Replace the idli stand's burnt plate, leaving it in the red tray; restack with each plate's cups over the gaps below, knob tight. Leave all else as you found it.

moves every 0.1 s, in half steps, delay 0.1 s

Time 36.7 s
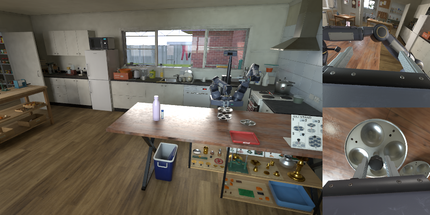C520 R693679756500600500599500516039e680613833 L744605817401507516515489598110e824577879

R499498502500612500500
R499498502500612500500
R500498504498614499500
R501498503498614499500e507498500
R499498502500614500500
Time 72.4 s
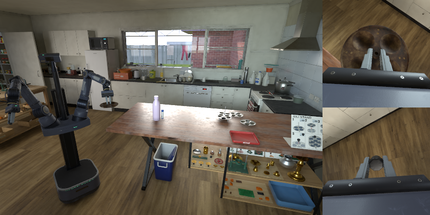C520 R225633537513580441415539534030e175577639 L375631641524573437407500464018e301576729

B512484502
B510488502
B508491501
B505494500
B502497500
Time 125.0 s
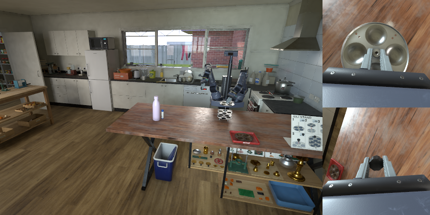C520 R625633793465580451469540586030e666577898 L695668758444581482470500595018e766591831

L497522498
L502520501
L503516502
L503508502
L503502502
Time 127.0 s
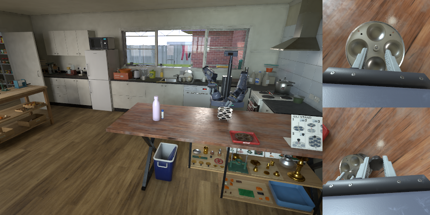C520 R654647777486593466435517574030e655584877 L699677758443580482470500596049e767594826

R599544449525458496500 L603444510500480500500
R601544450527458497500 L615458505500474500500
R598544451526460499500 L621468504500472500500
R592544454524460498500 L622472502500472500500
R584544459524462498500 L622472502501470498500
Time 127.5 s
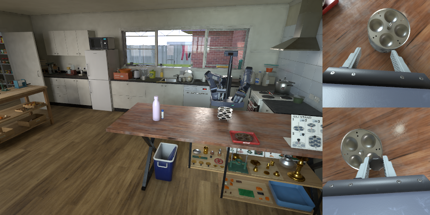C520 R681660762498599488411503545030e657597847 L728664759447580470451500587071e784581839

R564542470517474498500 L622472502501470498500
R541542482510486499500 L622472502500470500500
R519538491 L624470503500470500500
R505532499500498500500 L621470504501470498500
R499520502 L621472504501470498500
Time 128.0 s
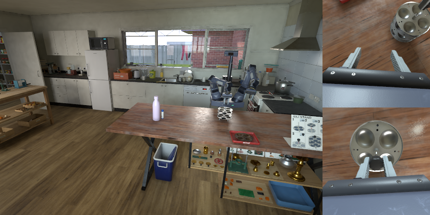C520 R693671756500600500404500529030e666609830 L761656759457580457429500570071e800576852

L619472503498472499500
R501498503 L615472502498472499500
L605476504501474498500
L577482503501482498500
L547488502500488500500
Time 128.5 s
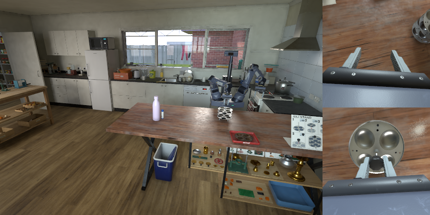C520 R694673756500600500404500529030e666610829 L792650759470580448414500550071e812575863

L521492501
L506496501
hold
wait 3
L498498503
R496498502 L496498502
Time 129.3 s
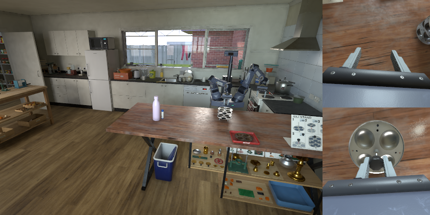C520 R693673756500600500404500529030e666610829 L796649759471580447412500547071e814575864

hold
L498496503
hold
hold
R502508504
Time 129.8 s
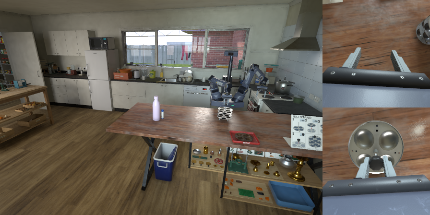C520 R693673756500600500404500529030e666610830 L795649759471580447412500547071e814575864

R502518504
R502522504
R501518503
R499516502e492512493
R498516503
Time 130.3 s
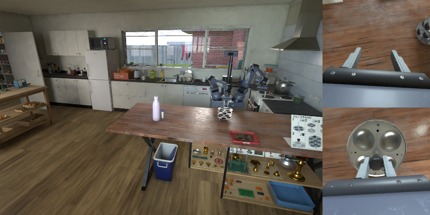C520 R693677756500600500404500529030e665611829 L795649759471580447412500547071e814575864

hold
hold
hold
R501504503500546500500
R501504503500594500500
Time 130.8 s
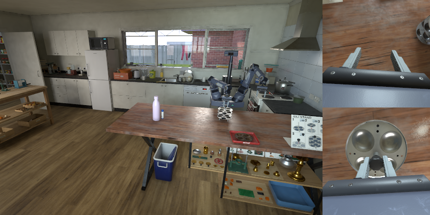C520 R693679756500600500405500532030e664612829 L795649759471580447412500547071e814575864

R501504503500614500500
R501504503500612500500
R502504504500612500500
R503504502500614500500
R503504502500612500500
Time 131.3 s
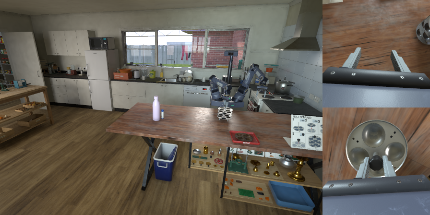C520 R693679756500600500480500598030e668608830 L795649759471580447412500547071e814575864

R502504501500612500500e514496499
R502504501501614498500
R502504501500612500500
R502504501500612500500
R502504501500614500500
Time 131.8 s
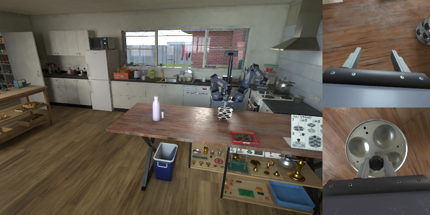C520 R693679756500600500574500567030e672605830 L795649759471580447412500547071e814575864

R500504500500616500500
R500504500500612500500
R500504500500612500500
R500504500500616500500
R500504500500616500500
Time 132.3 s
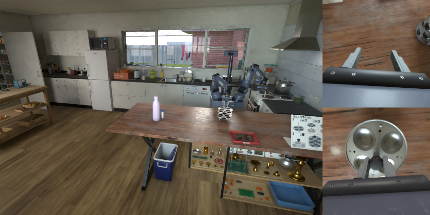C520 R694679756500600501595500468030e678602831 L795649759471580447412500547071e814575864

R500504500500614500500
R498504499500614500500
R498504499500614500500e519498499
R497504501499614502500
R499504502499614502500
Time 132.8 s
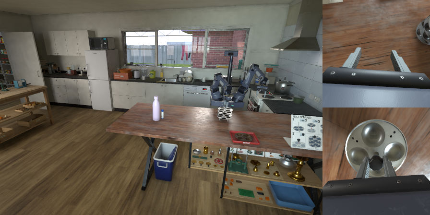C520 R694679756500600501519501402030e684600831 L796649759471580447412500547071e814575864

R497504501500614500500
R497504501500614500500
R499504502500612500500
R499504502500606500510
R498504503500570500509
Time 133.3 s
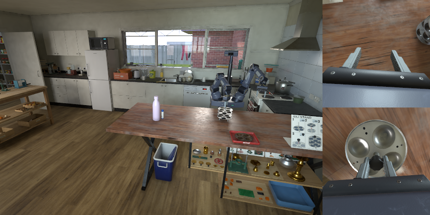C520 R694679756501600500425500434030e691599832 L795649759471580447412500547071e814575864

hold
hold
hold
hold
R501498503500492500500
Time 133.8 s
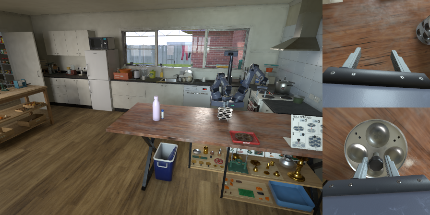C520 R693680756500600500413500450039e693599832 L795649759471580447412500547071e814575864

R499498502500454500500
R499498502500412500500
R499498502499392502500
R499498502500390500500
R499498502500386500500e467508497
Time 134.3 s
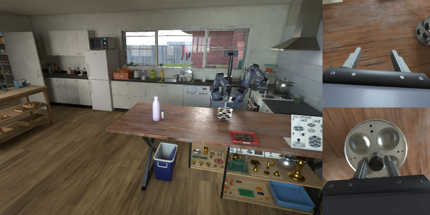C520 R694680756500600500462500407039e690599832 L795649759471580447412500547071e814575864

R499498502498388499500
R498498503500388500500
R498498503500390500500
R501498503500388500500
R501498503500390500500
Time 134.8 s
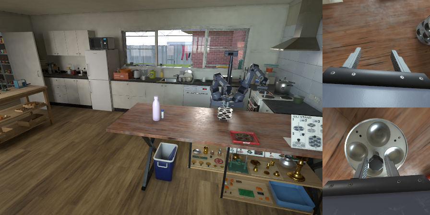C520 R693679756500600500561500421039e682600831 L795649759471580447412500547071e814575864

R499498502500386500500
R499498502500388500500
R499500502500386500500
R499500502500388500500
R501498503500386500500
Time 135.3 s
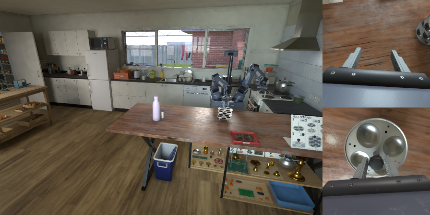C520 R694679756500600500599500515039e677603831 L795649759471580447412500547071e814575864

R500498504500388500500
R500498504500390500500
R499498502500388500500e478518494
R499498502500386500500
R499498502500388500500
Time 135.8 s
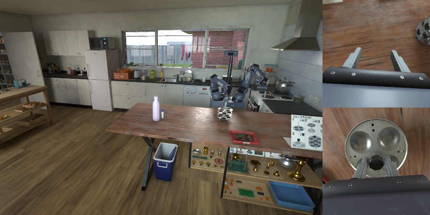C520 R694679756500600500535500594039e671606830 L795649759471580447412500547071e814575864

R501498503500390500500
R501498503500388500500
R499500502498388499500
R499498502498386499500
R498498503500388500500
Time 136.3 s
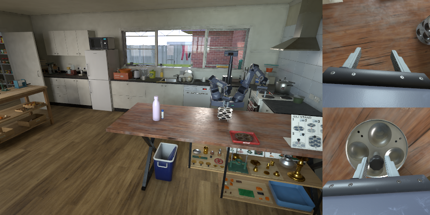C520 R694679756500600500437500577039e667609829 L795649759471580447412500547071e814575864

R501498503500394500461
R501498503500434500500
R499500502500476500500
hold
hold
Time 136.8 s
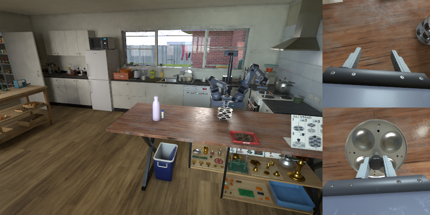C520 R693679756500600500403500526030e665612829 L795649759471580447412500547071e814575864

hold
R499500502500548500500e500502500
R499500502500594500500
R499500502500612500500
R499500502499614502500
R499500502499612502500
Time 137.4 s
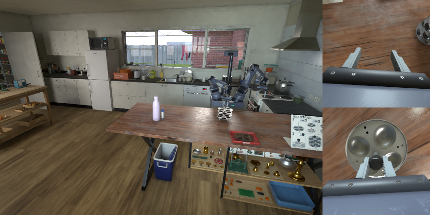C520 R693679756500600500432500573030e666610829 L795649759471580447412500547071e814575864

R499500502500612500500
R499500502500612500500
R499500502500614500500
R499500502500612500500
R499502502500612500500e514494499
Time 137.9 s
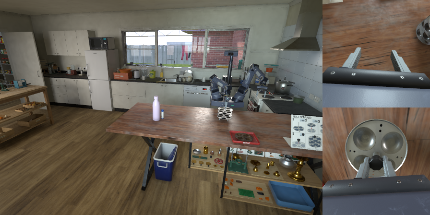C520 R693679756500600500530500595030e671606830 L795649759471580447412500547071e814575864

R499502502500610500500
R499502502500614500500
R499502502500614500500
R499502502500610500500
R500502500500610500500
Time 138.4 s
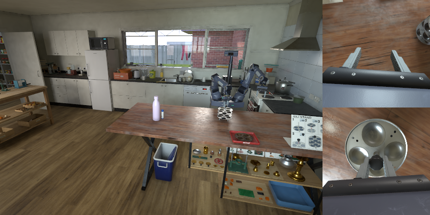C520 R693679756500600500598500520030e676603831 L795649759471580447412500547071e814575864

R499502502500614500500
R499502502500612500500
R499502502500612500500
R499502502500612500500
R499502502500614500500e518498497
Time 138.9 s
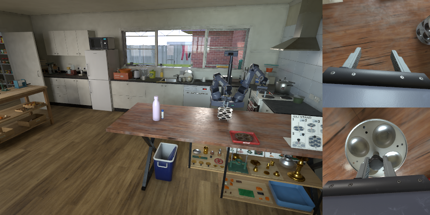C520 R694679756500600500566500425030e682601831 L795649759471580447412500547071e814575864

R499502502500614500500
R499502502500614500500
R499502502500612500500
R499502502500612500500
R499504502500612500500
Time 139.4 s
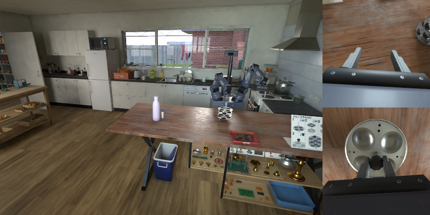C520 R694679756500600500466500406030e688599832 L795649759471580447412500547071e814575864

R499504502500606500510
R499504502500566500509
hold
hold
R501500503
